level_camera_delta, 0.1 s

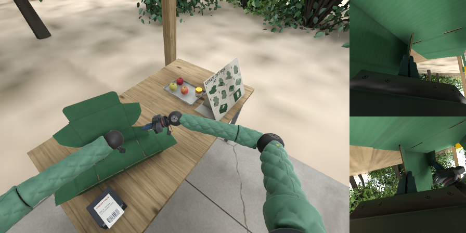R -197 764 594, -94 34 -6, 4 -8 -100, 2. L -426 761 433, -68 73 12, -26 -8 -96, 2. Base. Camera 843, -1 74 67, 100 1 0

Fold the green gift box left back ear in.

R500500500501500499498 L503503516497473503498 B500500500
